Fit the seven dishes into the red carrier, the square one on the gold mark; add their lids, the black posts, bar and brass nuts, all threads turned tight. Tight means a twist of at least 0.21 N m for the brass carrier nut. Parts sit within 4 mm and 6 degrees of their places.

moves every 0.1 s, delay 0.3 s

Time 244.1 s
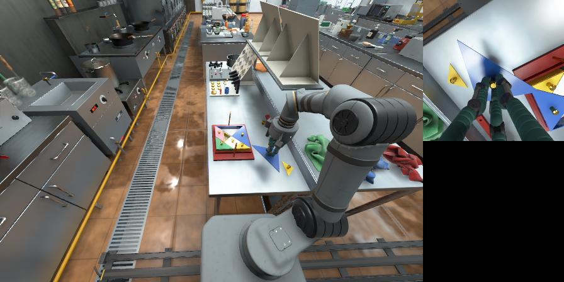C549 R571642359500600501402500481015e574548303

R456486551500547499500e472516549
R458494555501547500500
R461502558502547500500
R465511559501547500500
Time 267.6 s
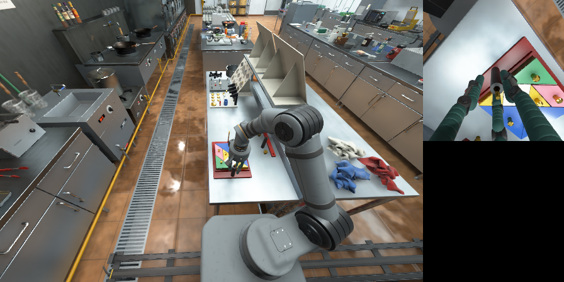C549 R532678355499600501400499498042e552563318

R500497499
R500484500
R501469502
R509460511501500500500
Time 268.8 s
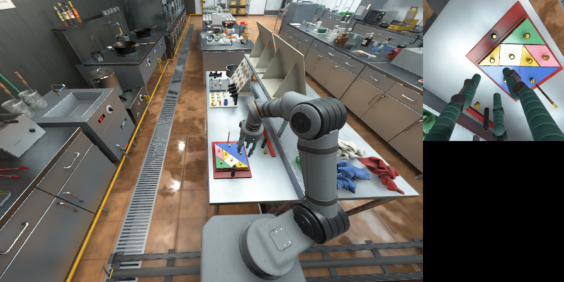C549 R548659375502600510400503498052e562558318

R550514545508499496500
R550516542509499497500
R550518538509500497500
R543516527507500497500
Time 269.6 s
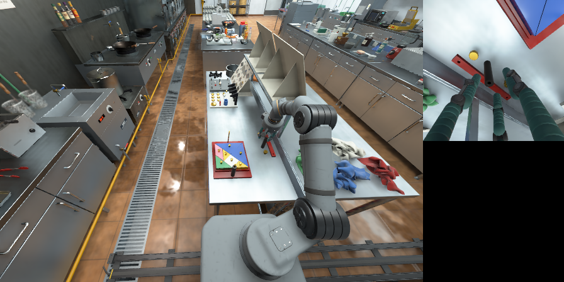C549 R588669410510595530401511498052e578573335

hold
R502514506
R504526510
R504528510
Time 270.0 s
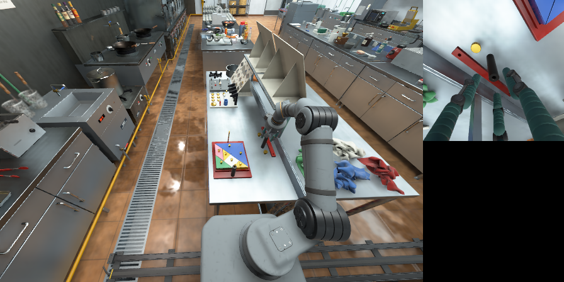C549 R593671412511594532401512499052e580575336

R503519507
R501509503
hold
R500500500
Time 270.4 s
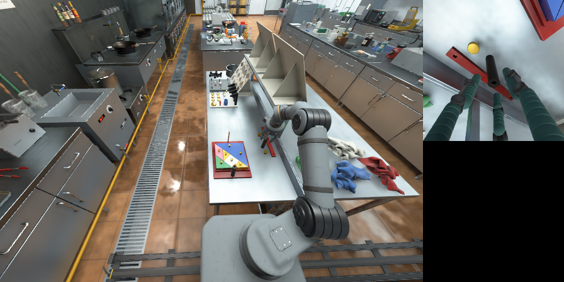C549 R594679415511594532401512499052e581581340

hold
R500500500500500500460
hold
R500500500
hold
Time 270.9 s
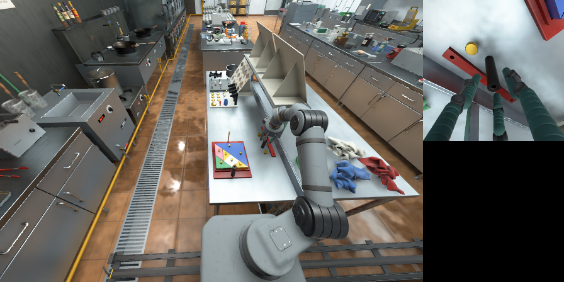C549 R594681416511594532401513499052e581582341

hold
hold
hold
hold
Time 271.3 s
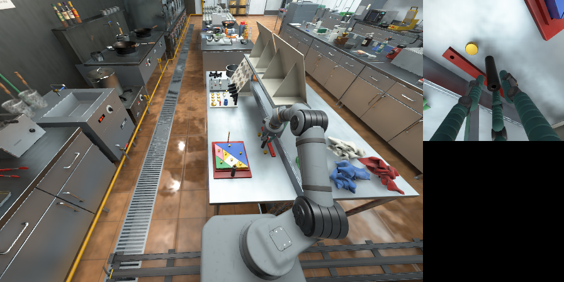C549 R594681416511594532401513499032e581582341

R500499500
R499495498
R499489496
R498485495
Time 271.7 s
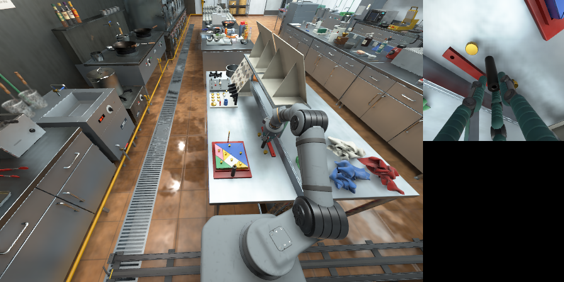C549 R594681416511594532401513499027e581582341

R498486495
R499491497
hold
R500500500
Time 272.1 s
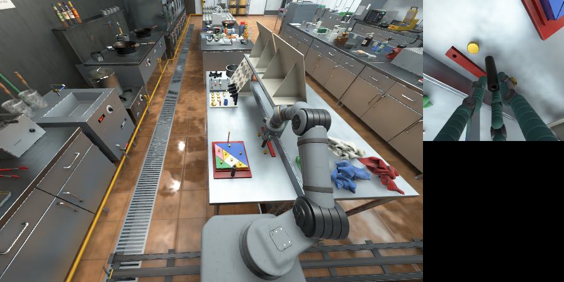C549 R594677414511594533401513499027e581579339

hold
R498499499
R487491494500501499500
R474482487499503499500
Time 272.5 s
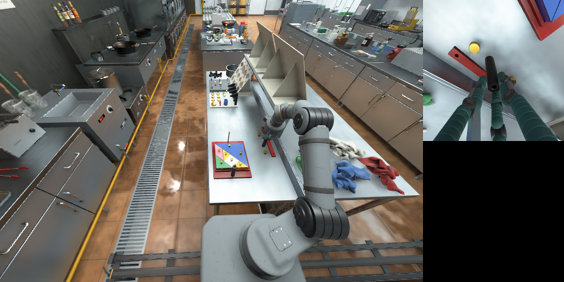C549 R593675413511594532401513499027e580578338

R461476478499509499500e476482480
R453473471499514500500e472480476
R447471470499516501500e469478478
R445472474499517502500
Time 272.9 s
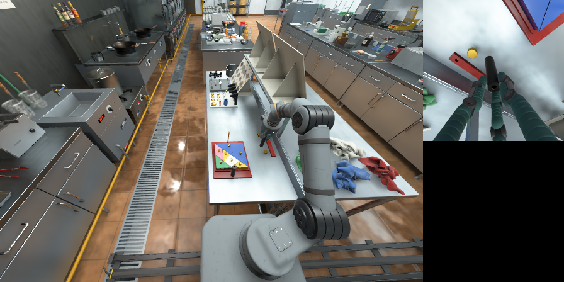C549 R586670410513594532401513502027e577574336

R442473485499518501500
R441472497499519501500
R442473513500519500500
R446476529501518500500
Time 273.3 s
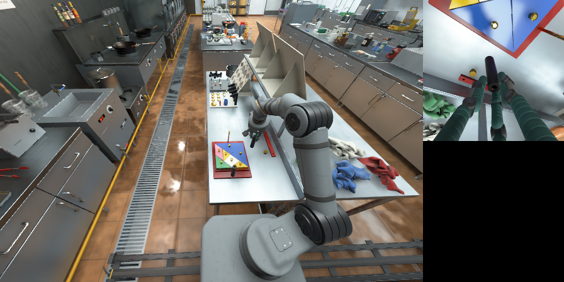C549 R563658399518594528404511526027e564565326

R453480543501518500500
R462484550502517499500
R472490543502511499500
R481494532501506498500
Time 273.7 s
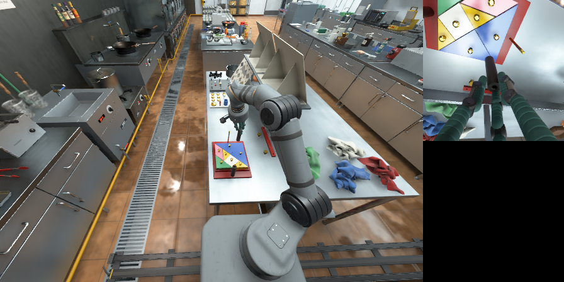C549 R540647406524595522414510550027e548566335

R491497517
R497499507
hold
hold
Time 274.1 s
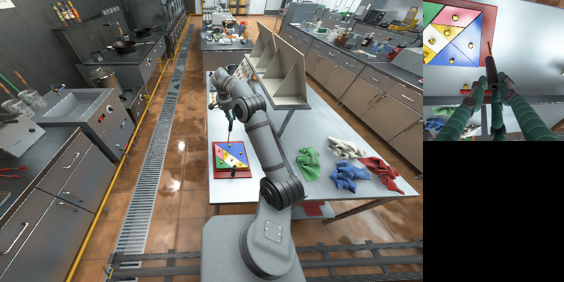C549 R529643422529594518423511563027e532575353

R502503500500500502500
R503506500
R503506500
R500505500
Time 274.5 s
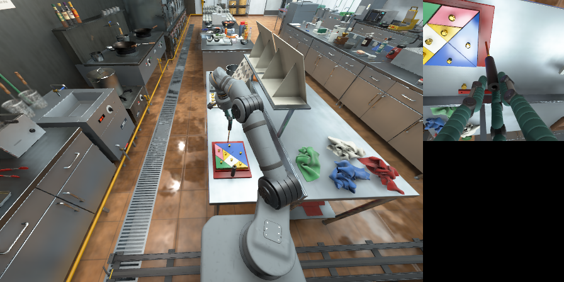C549 R529643423529594519423511563027e530576354

R499506500
R500508500
R501510500
R500514500500500501500
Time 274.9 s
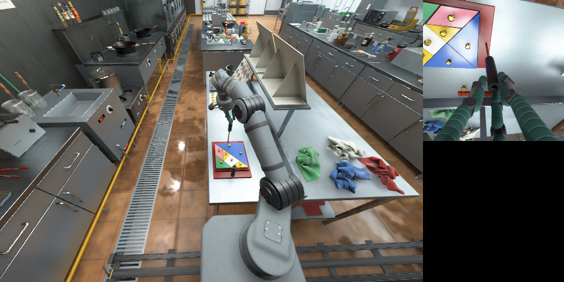C549 R530645423527594519423510563027e532577354

R500523500
R500533500
R500540501e502521504
R500543501e501526506
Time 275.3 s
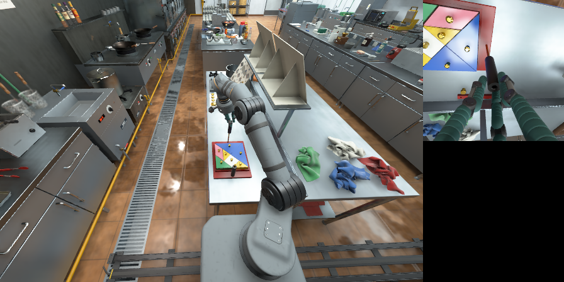C549 R530651423527594519423509563027e532578355

R500540500
R500534500
R500523500
R500515500
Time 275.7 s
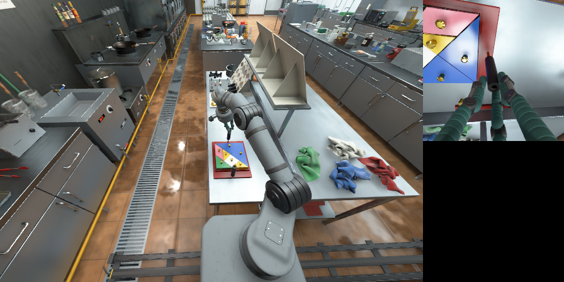C549 R530668423527595518423510563027e533587356

R500507500
hold
hold
R500501500500500500525
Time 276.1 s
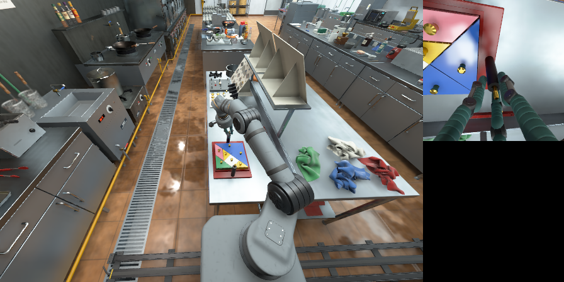C549 R530677423527594519423509563027e533592357

hold
hold
hold
hold
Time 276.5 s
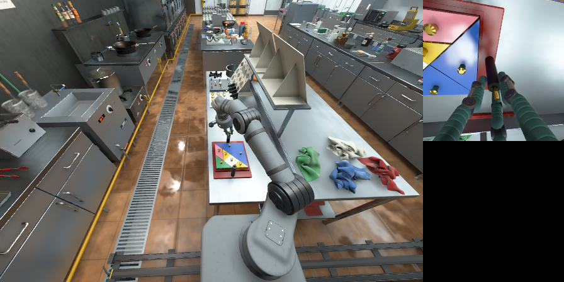C549 R530678423527594519423509563030e533593357

hold
R501491500
R501474500
R504460499499499500500
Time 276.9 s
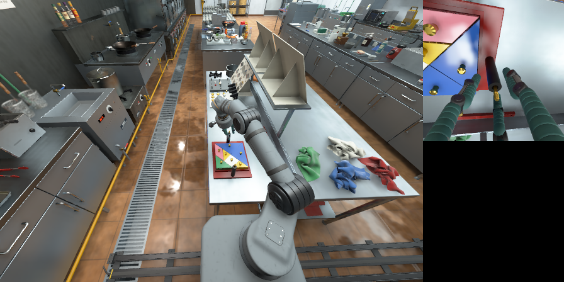C549 R530678423527594519423509563052e533593357

R511456496
R527470491496492500500
R547498485491480500500
R560518482488468499500
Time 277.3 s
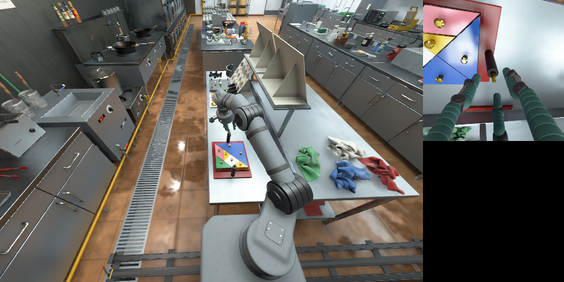C549 R531666423526595519422509562052e534587356

R563526481487460498500e546498490
R560528481486456498500e544502491
R559529482487454499500
R560529484488454499500
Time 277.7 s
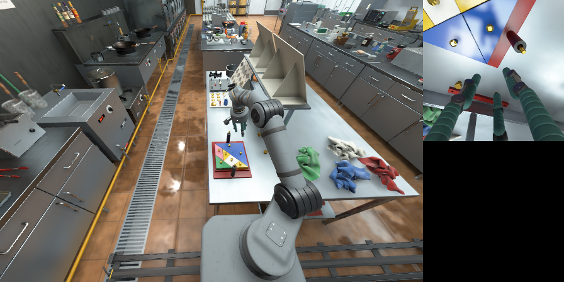C549 R551666416522596515406517530052e547579351

R560530485488454500500
R559531485489454500500
R558532487491455501500
R551528490493463501500
